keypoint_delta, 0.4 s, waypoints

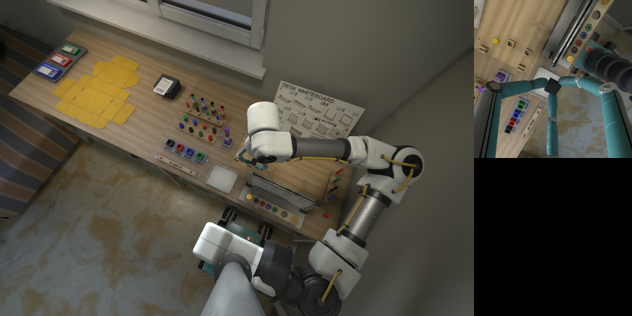R 61 736 269, -1 100 0, -45 0 -89, 19, tips 0 -15 200, 15 8 200, -15 8 200. Base. Camera 1096, 0 93 36, 100 0 0

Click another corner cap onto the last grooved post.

R501571501493500487506499513t500504499i487495496m512496496 B500500500
